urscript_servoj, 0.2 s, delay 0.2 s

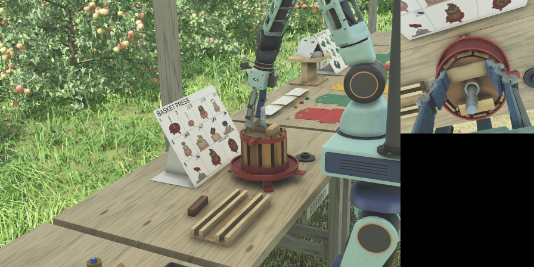R joints -8 18 -34 126 31 31 -50, 436 -147 1013, 21 0 -98, 0 -100 0, 69. Torso joints 425. Base. Camera -276 1368 1509, 50 -81 -31, -86 -51 -6
servoj([-0.1320, 0.3209, -0.5986, 2.1928, 0.5352, 0.5427, -0.8723])
rq_move(128)
set_torso([0.425])
set_base([0.000, 0.000, 0.0000])

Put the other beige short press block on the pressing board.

servoj([-0.0930, 0.3594, -0.5621, 2.1855, 0.5783, 0.5337, -0.9203])
rq_move(145)
